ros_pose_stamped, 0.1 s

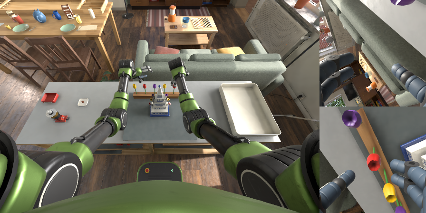R 729 -119 1011, 1 0 -100, -94 34 -1, 50, tips 0 -34 146, 12 33 146, -12 33 147. L 792 90 1039, 53 -67 -53, -4 60 -80, 54, tips 0 36 146, 12 -35 146, -12 -35 147. Base. Head 0 60. Camera 103 0 1734, 49 0 -87, 0 -100 0
right_pose: {position: {x: 0.7295, y: -0.1193, z: 1.0107}, orientation: {x: -0.573, y: 0.819, z: -0.004, w: 0.005}}
right_gripper: {position: 0.0502}
right_thumb: {thumb_x: 0.0000, thumb_y: -0.0341, thumb_z: 0.1456}
right_index: {index_x: 0.0115, index_y: 0.0329, index_z: 0.1465}
right_middle: {middle_x: -0.0115, middle_y: 0.0335, middle_z: 0.1466}
left_pose: {position: {x: 0.7920, y: 0.0900, z: 1.0389}, orientation: {x: -0.141, y: 0.862, z: -0.425, w: 0.235}}
left_gripper: {position: 0.0538}
left_thumb: {thumb_x: 0.0000, thumb_y: 0.0361, thumb_z: 0.1458}
left_index: {index_x: 0.0115, index_y: -0.0346, index_z: 0.1462}
left_middle: {middle_x: -0.0115, middle_y: -0.0349, middle_z: 0.1468}
base: {forward: 0.0000, left: 0.0000, turn_left: 0.000}
head: {pan: -0.002, tilt: 1.052}

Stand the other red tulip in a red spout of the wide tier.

right_pose: {position: {x: 0.7295, y: -0.1194, z: 1.0107}, orientation: {x: -0.573, y: 0.819, z: -0.004, w: 0.005}}
right_gripper: {position: 0.0505}
right_thumb: {thumb_x: 0.0000, thumb_y: -0.0338, thumb_z: 0.1456}
right_index: {index_x: 0.0115, index_y: 0.0330, index_z: 0.1470}
right_middle: {middle_x: -0.0115, middle_y: 0.0329, middle_z: 0.1473}
left_pose: {position: {x: 0.7913, y: 0.0991, z: 1.0321}, orientation: {x: -0.012, y: 0.895, z: -0.384, w: 0.228}}
left_gripper: {position: 0.0537}
left_thumb: {thumb_x: 0.0000, thumb_y: 0.0361, thumb_z: 0.1459}
left_index: {index_x: 0.0115, index_y: -0.0349, index_z: 0.1463}
left_middle: {middle_x: -0.0115, middle_y: -0.0353, middle_z: 0.1468}
